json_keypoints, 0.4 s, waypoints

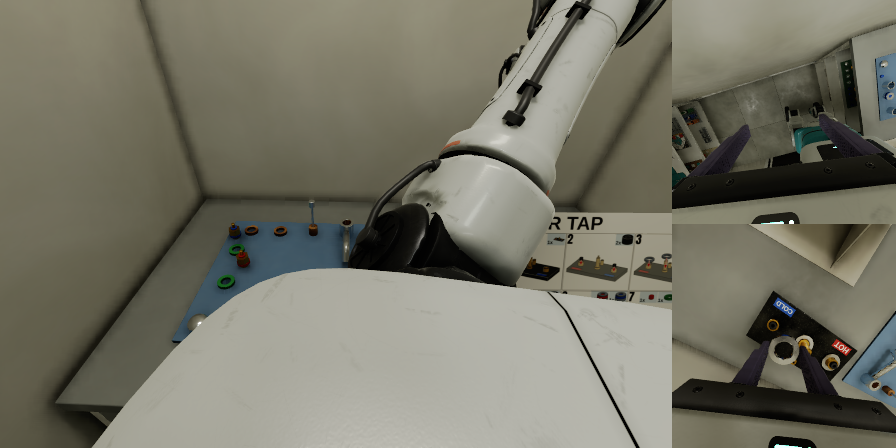R -150 -743 1043, 1 0 -100, 88 48 1, 55. L 316 199 1378, 0 0 -100, 0 -100 0, 128. Base. Head -79 37. Camera 86 -86 1389, 15 -79 -60, -98 -18 0
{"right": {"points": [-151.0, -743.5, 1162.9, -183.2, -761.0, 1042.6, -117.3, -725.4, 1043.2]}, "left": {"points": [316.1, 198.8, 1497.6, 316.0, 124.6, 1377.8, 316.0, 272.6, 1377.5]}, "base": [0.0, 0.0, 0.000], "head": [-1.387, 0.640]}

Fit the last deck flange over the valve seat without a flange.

{"right": {"points": [-189.6, -737.7, 1094.0, -222.1, -746.0, 974.0, -157.6, -729.0, 974.0]}, "left": {"points": [315.8, 198.7, 1497.8, 315.8, 124.5, 1377.9, 315.8, 272.5, 1377.7]}}
